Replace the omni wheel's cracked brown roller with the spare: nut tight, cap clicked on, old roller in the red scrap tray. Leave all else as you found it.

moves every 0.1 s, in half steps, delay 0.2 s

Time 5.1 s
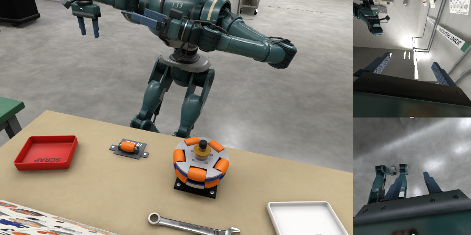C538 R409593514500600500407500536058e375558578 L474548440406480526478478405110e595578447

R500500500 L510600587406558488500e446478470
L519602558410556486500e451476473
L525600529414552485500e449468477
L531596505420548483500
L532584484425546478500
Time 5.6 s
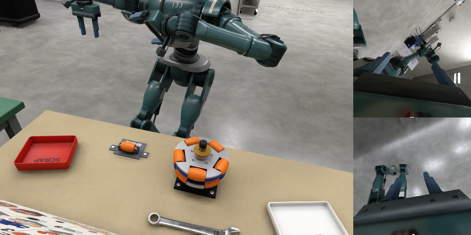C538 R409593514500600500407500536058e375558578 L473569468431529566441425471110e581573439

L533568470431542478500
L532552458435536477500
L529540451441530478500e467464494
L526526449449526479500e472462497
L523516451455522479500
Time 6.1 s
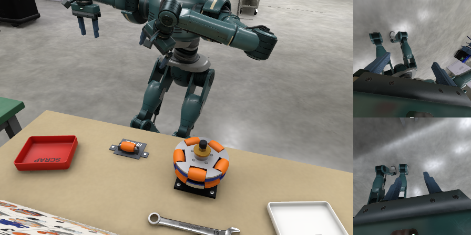C538 R409593514500600500407500536058e375558578 L482593464472586543433450555110e570565435

L519508456462518482500
L516502462468514485500
L515498468474512487500
L509496477483508490500
L506498485489504493500
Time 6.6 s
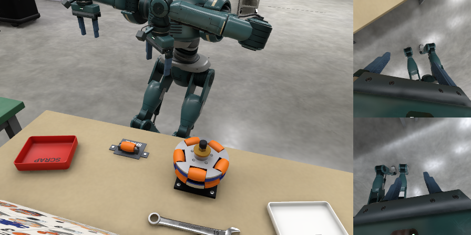C538 R409593514500600500407500536058e375558578 L488597451494599509441489580110e564557434

L503500494
hold
hold
B502501501
B509504505
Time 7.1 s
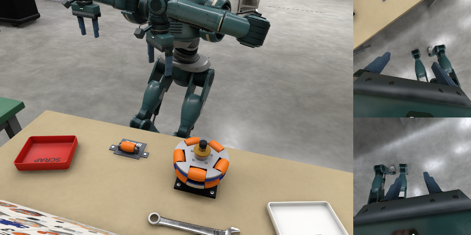C538 R409593514500600500407500536058e375558578 L490596448500600500444500583110e562556434

B519509510
L500502496500500500500 B529514516
B537518520
B545522524
B551525528
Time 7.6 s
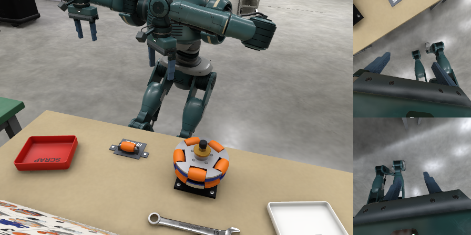C538 R409593501500600500406500533058e374558566 L493596437500600500441500581110e564556428

B555527531
B558529532
B559530532
B559529532
B557528531
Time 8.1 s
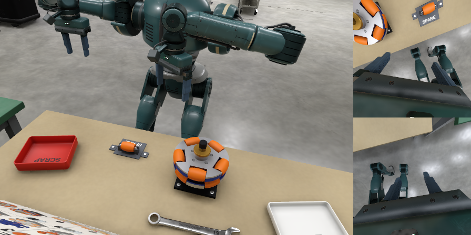C538 R414593457500600500402500522058e371558521 L504596404500600500433500574110e575556404

B553526530
B547524527
B541520523
B533516518
B524512513
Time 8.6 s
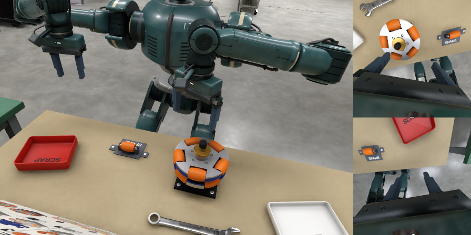C538 R423593415500600500401500511058e374558472 L518597372500600500425500566110e590556379

B515507508
hold
R498500502
hold
hold
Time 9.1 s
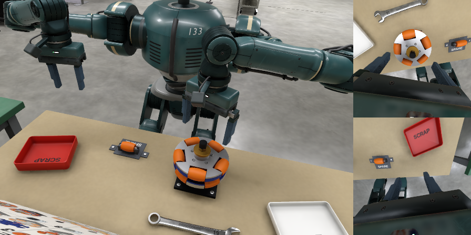C538 R427593402500600500400500508058e376558453 L523597362500600500422500563110e596556370

hold
hold
hold
L502516502500504500460
L502534502500510500460
L504550504500512500460
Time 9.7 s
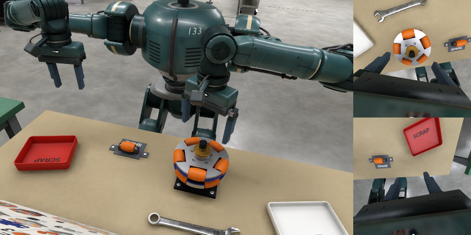C538 R427593402500600500400500508058e376558454 L523596362500600500423500563110e596556370

L504558504500510500460
L502548502500506500460
L500530500500502500460
L500514500500500500466
hold
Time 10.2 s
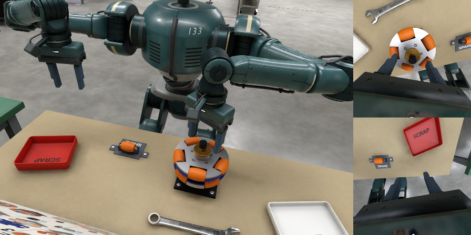C538 R427593402500600500400500508058e376558454 L524609363500600500428500569070e598562370

hold
L500500500500500500460
L500500500500500500464
hold
hold
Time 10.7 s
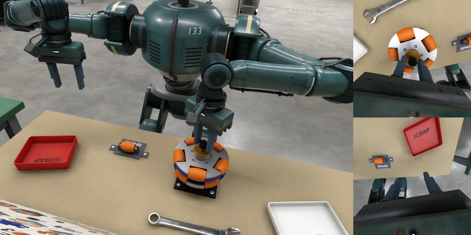C538 R427593402500600500400500508058e376558454 L524610363500600500428500569027e598563370

hold
hold
L500490500
L500482500
L502472500
L506472499500498500500
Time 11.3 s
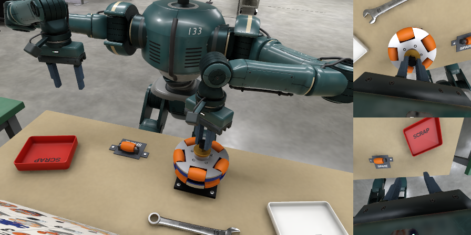C538 R426593402500600500400500508058e376558454 L524610363500600500428500570020e598563370

L527474503500494500500
L551480506500494500500
L575496508500494500500
L592514510500494500500e583510559
L594532510500494500500e586518569
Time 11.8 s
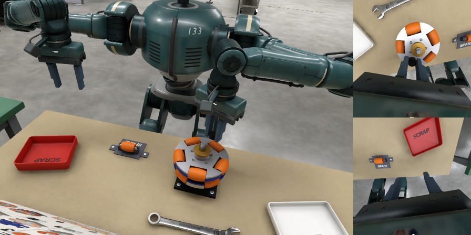C538 R427593402500600500400500508058e376558454 L532603364500600500426500567020e603560373

L590546510500494500500e579524574
L580560509500494498500
L571570508500494498500
L559580507500494500500
L547586507500494500500
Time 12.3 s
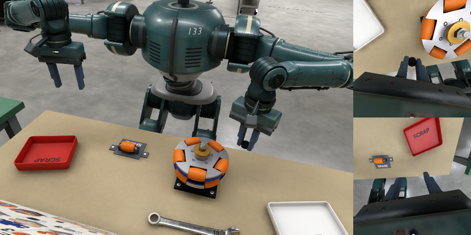C538 R427593402500600500400500508058e376558454 L553613367499600500422500563020e624566391

L533590504500494500500
L520588502500494500500
L512570501500494500500
L504548502
L500528500
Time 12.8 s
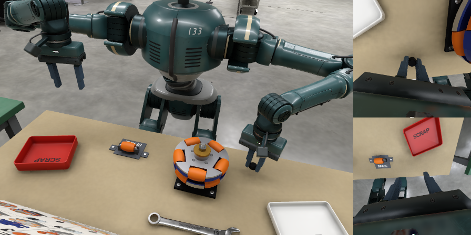C538 R427593402500600500400500508058e376558454 L565638368500600500419500558020e631572402

L500516500
L500508500
hold
hold
L500504500500500500516
hold
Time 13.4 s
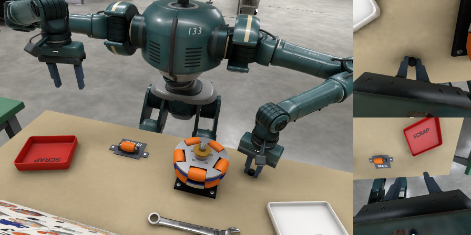C538 R426593403500600500400500508058e376558454 L566644368500600500418500557020e631573402

hold
hold
hold
hold
L498488500
L498468500500498500496
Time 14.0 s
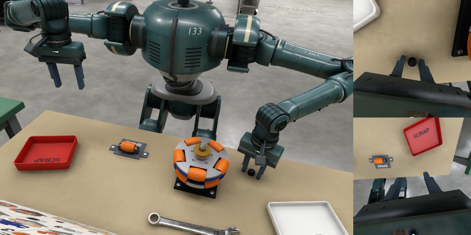C538 R427593402500600500400500508058e376558454 L566644368500600500418500557036e631573402

L496438498500492500500
L490416497500488500500
Re500500500 L477408496500486500500e490478483
L463408496500486500500e478476466
L447414494500486500500e466476447
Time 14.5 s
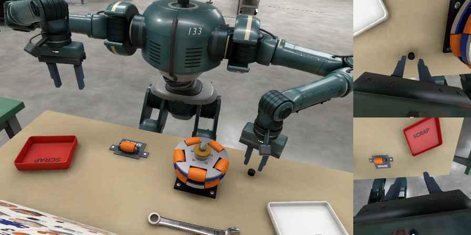C538 R427593402500600500400500508058e376558454 L565632368500600500415500553032e631571402

L433424493500486500500
L418436491500486500500
L410450490502484500500
L404466489502484500500
L402480489500486500500e410476434
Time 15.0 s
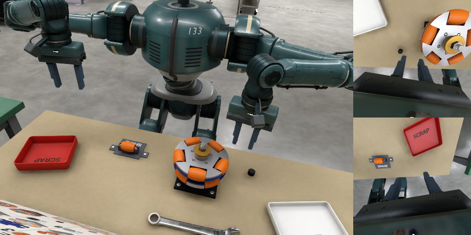C538 R427593402500600500400500508058e376558454 L549610366500600499409500541032e620564387

L415496491498486500500
L433510493500486502500
L463528496500490502500
L488538497
L498536500
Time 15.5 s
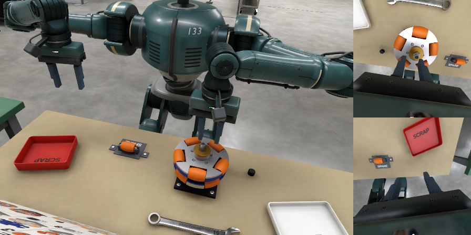C538 R426593402500600500400500508058e376558454 L526606363500600500404500528032e599560371

L500526502
L500514502
hold
hold
L500500500500500500468
